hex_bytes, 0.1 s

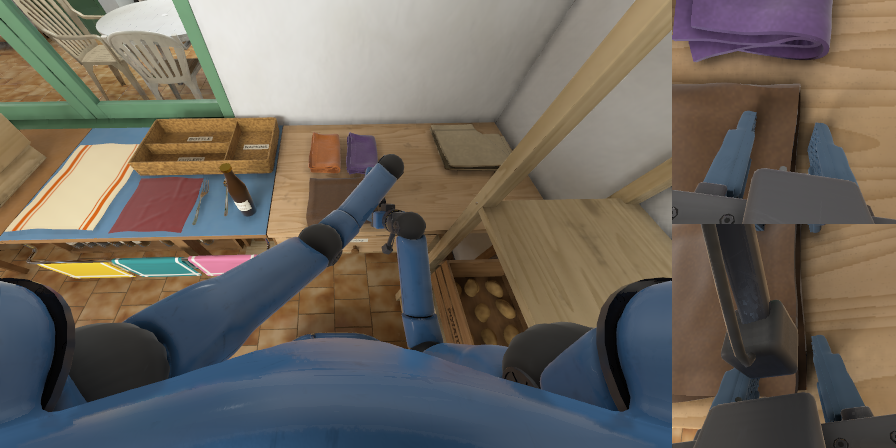R 138 660 451, -22 72 65, 98 15 16, 46. L 137 661 593, -8 86 50, 98 16 -12, 46. Base. Head 0 58. Camera 1483, 0 85 53, 100 0 0

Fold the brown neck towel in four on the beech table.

8017E780580080080095C7FC7F3805800800800961800800800800800
